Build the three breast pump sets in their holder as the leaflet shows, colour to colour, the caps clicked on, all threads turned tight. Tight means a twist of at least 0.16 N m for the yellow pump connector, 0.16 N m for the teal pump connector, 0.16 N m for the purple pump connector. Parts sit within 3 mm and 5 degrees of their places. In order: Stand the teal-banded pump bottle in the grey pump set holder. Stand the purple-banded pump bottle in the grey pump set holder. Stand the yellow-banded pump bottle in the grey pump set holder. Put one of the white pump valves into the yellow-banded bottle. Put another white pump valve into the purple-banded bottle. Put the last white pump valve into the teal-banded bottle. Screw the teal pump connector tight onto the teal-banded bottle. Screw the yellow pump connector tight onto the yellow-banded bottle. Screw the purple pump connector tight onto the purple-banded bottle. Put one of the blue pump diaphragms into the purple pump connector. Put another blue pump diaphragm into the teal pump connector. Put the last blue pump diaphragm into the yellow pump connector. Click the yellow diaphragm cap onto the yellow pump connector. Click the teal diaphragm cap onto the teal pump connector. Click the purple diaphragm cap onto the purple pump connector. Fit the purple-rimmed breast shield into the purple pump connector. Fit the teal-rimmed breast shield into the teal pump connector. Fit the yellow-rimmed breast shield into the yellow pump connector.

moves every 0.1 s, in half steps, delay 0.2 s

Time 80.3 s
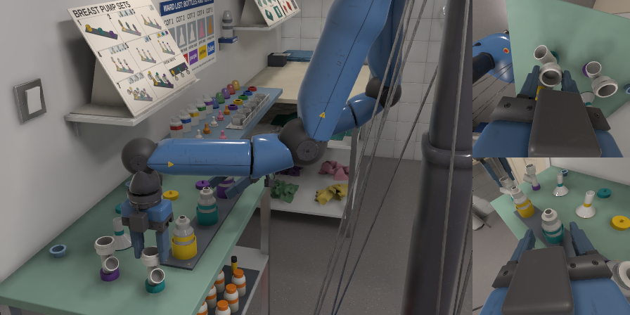C523 R483642540425539447442500582072e600586577 L450645466500600500404500529046e530582472

hold
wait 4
R488508490 L500480502
R473518481 L500454508
R468522476 L494434528500498500500
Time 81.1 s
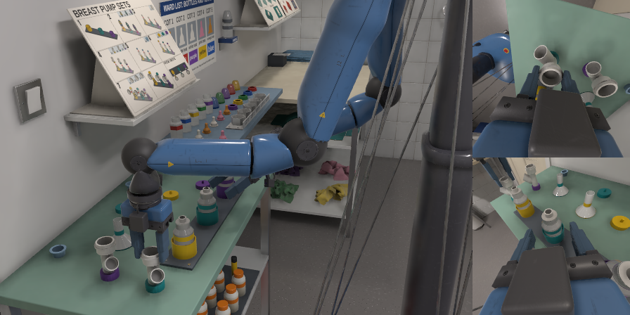C523 R483642540425539447442500582072e600586577 L450645466500600500404500529046e530582472

R468524476500500500460 L489424553500496500500
R473520481500500500460 L489428574500494500500
R481514486500500500460 L490442586502492498500
R490508492 L496454595502490498500
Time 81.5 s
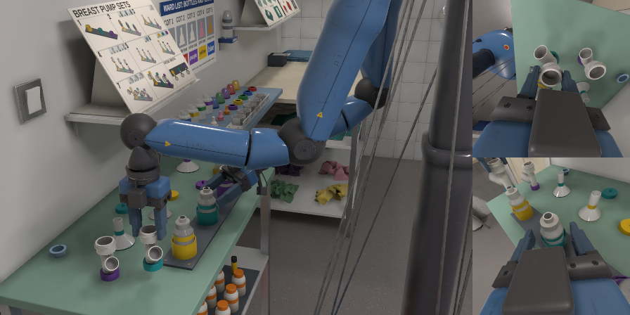C523 R477647536425539447442500582072e591587577 L449632473499600500404499528046e529582473

R496502499500500500460 L505464601500488500500
R500502500500500500490 L516474603500486500500
R502502500500500500490 L526482601502486500500
R502502500500500500490 L541490596502482500500
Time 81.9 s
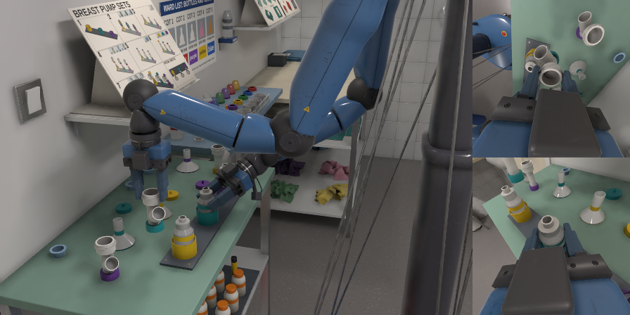C523 R474649534425539447442500582048e587587576 L449621494500600499402500520046e525581480

R502502500500500500490 L554494589500478500500
L557492584500480500500
L555492576502484500500
L543494558502490500500
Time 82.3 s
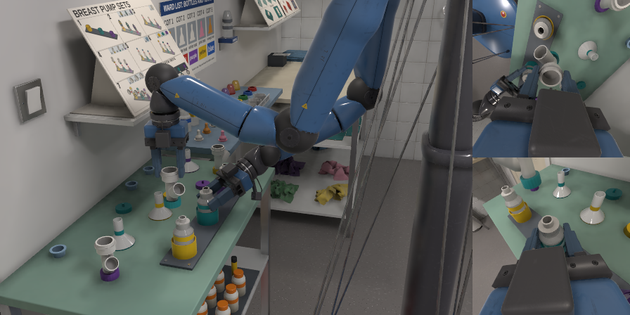C523 R474649534425539447442500582047e587587576 L458618515500600499400500506046e529581486

L526494537502494500500
L512496518
hold
hold
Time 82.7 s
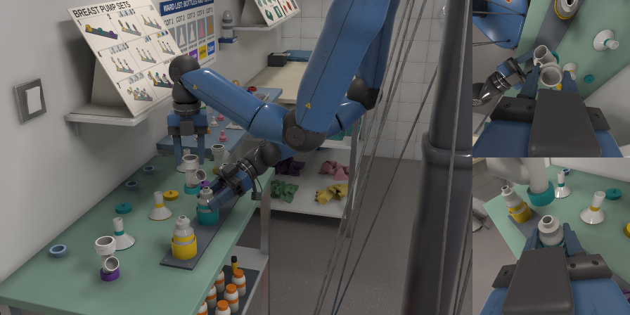C523 R474649534424538447442500582047e587587576 L468617528500600500400500498046e533582489

hold
hold
L513500512
L525502521
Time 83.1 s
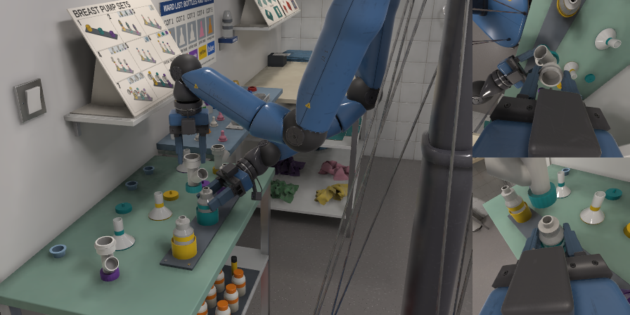C523 R474649534425539447442499582047e587587576 L468616529500600500400500497046e533582489

L529506522
L527510521
L517514515
L510518508
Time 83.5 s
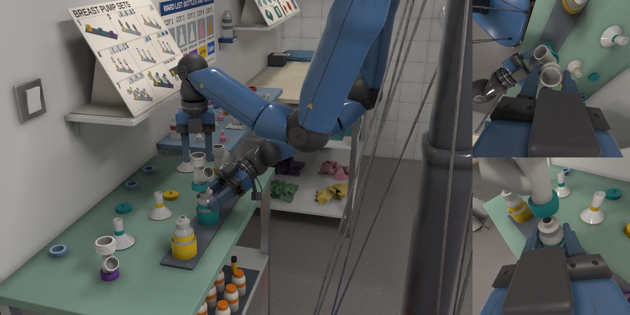C523 R474649534424538447442500582047e587587576 L473617532500600500400500497046e535583489

L505512503
hold
hold
L500500500
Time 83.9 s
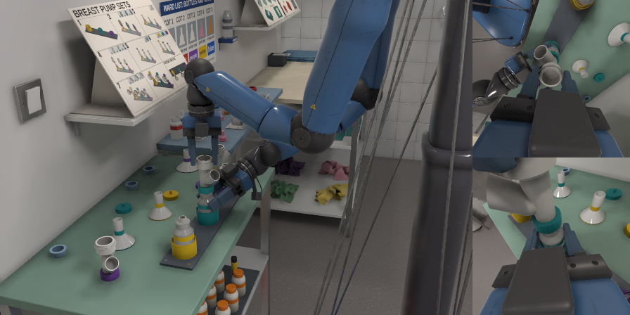C523 R474649534425539447442500582047e587587576 L475620535500600500400500497046e537583489

L500502500498496500500
L500504500498490500500
L498504500500482500500
L498502500500476500500
L500502500500470500500
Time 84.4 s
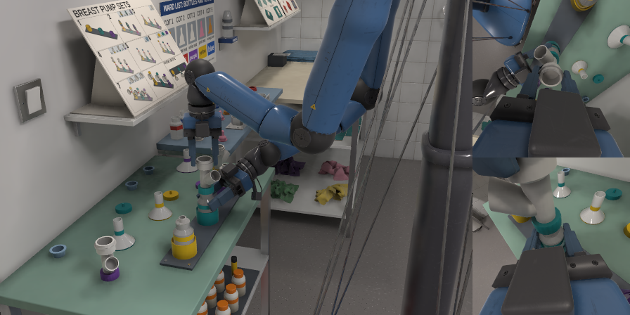C523 R474649534424539447442500582047e587587576 L475621535500600500400500494046e537583489

L500504500500466500500
L500506500500466500500
L500504500500466500500
L500504500500468500500
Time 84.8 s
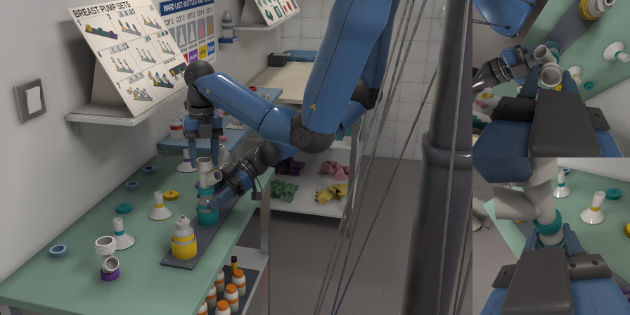C523 R474649534424539447442500582047e587587576 L475622535500600500404500471046e537583489

L500502500500472500500
L502502498500480500500
L500504498500490500500
L500508500500496500500
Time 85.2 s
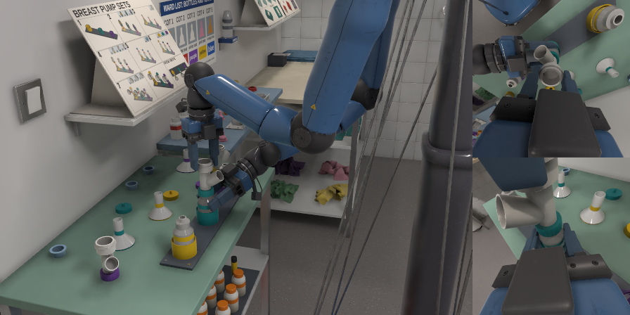C523 R474649534424539447442500582047e587587576 L475623535500600500414500449046e537583489

L500508500
L500506500
L500506500
hold
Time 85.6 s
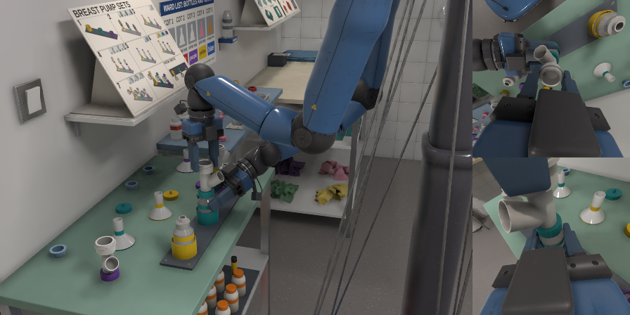C523 R474649534424538447442500582047e587587576 L475623535500600499417500445046e538583489

hold
L500506500502530500500
L500506500500562500500
L500504498500584498500
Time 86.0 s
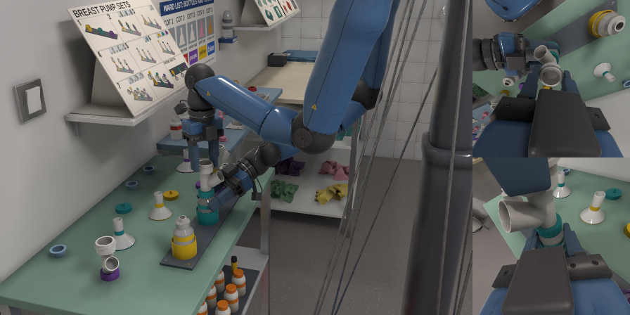C523 R474649534424538447443500582047e587587576 L475623535500600499415500447046e538583489

L500504498500598498500
L500502498500604500500
L500502498500600500500
L498502498500574498500
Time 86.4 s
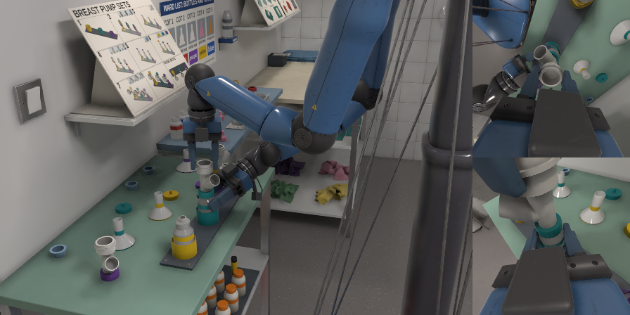C523 R474649534424538447443500582047e587587576 L475624535500600500401500511046e538583489

L498502498500548498500
L500502500500536500500
L500502500498534500500
L498502498498534498500
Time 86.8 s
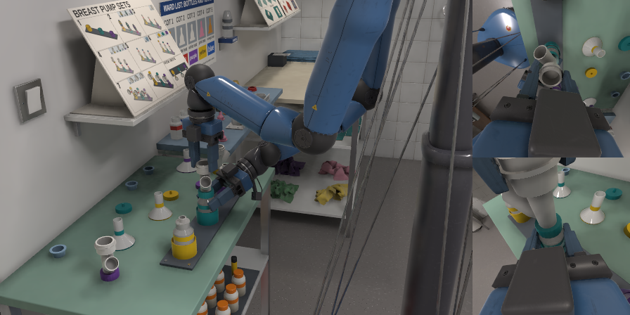C523 R474649534424539447443500582047e587587576 L475624535500600500419500558046e538583488

L498502498500538498500
L500502498500562500500
L500502498500584500500
L498502500498572500500
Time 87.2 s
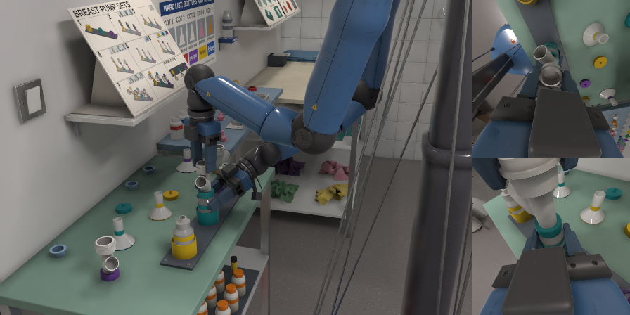C523 R474649534424539447443500582047e587587576 L475624535500600500440499580046e538583488

L498502500498548498500
L498502500498536498500
L498502498498532500500
R500502500502498500500 L498502498498532500500
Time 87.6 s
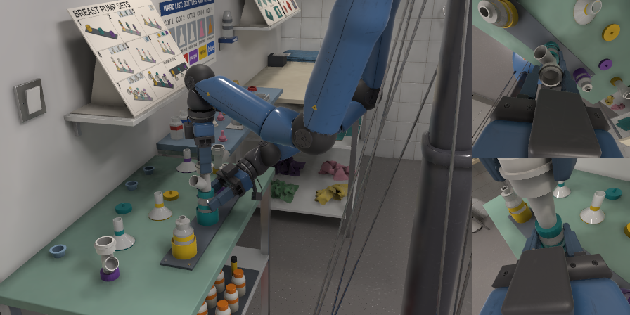C523 R474649534424538447443500582047e587587576 L475624535500600500484500599046e538583488

L498502498498538500500
R500500500500500500500 L500500500500498500500
hold
hold
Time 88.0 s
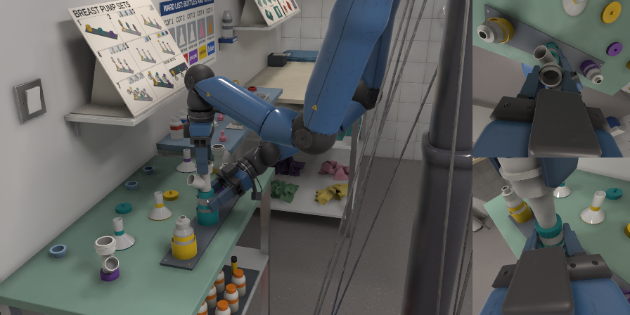C523 R474649534425539447442500582047e586587576 L475624535500600501507499600046e538583488

hold
hold
L500500500500518500500
L500500500500536500500
L500500500500546500500
